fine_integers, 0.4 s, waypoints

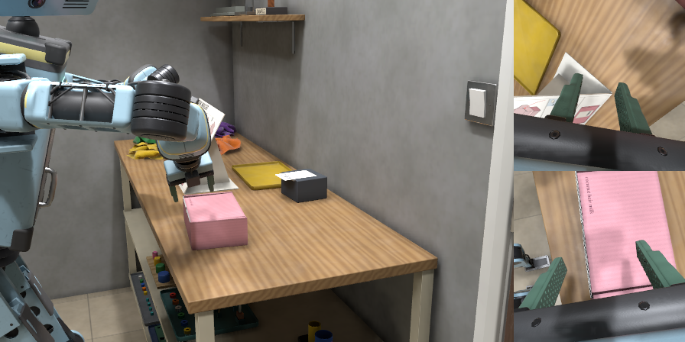R 424 -33 142, 16 57 -81, 98 -1 19, 84. L 477 265 216, 40 16 -90, -84 -33 -43, 40. Base. Camera 216 -1397 572, 26 93 -27, 96 -27 -2
42398,-3348,14184,-18888,-19872,-7941,8397,47723,26542,21552,-22701,15514,-3439,4000,0,0,0

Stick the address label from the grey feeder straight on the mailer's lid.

42387,-3345,14166,-18870,-19898,-8036,8397,47684,26565,21535,-22707,15514,-3432,4000,0,122,-127
